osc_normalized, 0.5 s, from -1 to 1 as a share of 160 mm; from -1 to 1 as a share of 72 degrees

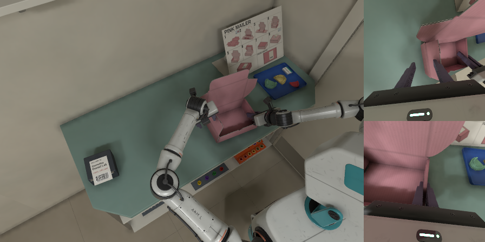R 581 -182 881, 64 0 -77, -1 -100 0, 9. L 584 80 971, 18 -35 -92, -2 -94 35, 61. Base. Camera 102 419 1902, 48 -21 -85, -40 -92 0

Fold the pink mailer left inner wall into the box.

[0.000, 0.000, 0.000, 0.000, 0.000, 0.000, 1.00, 0.004, -0.234, -0.132, 0.007, -0.065, -0.034, 0.05, 0.000, 0.000, 0.000]
